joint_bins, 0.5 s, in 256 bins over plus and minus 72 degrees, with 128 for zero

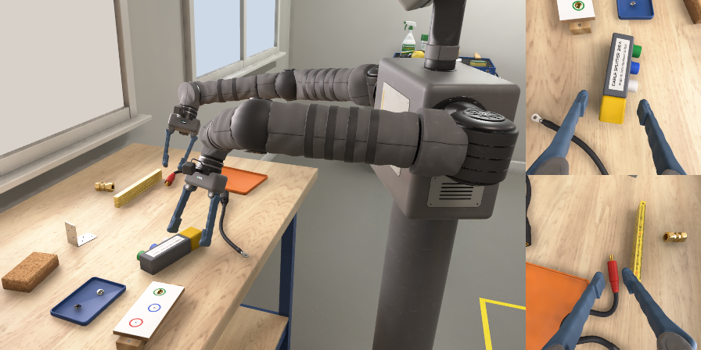R joints 75 55 -81 45 -83 90 -132, 647 -470 57, 23 56 -80, 97 -11 21, 33. L joints 94 -9 -113 74 -134 106 103, 555 -53 37, 29 37 -88, 79 -61 0, 92. Camera 429 963 619, -5 -92 -39, -100 4 2

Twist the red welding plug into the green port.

127 124 127 124 128 128 129 68 127 128 127 128 127 127 129 145
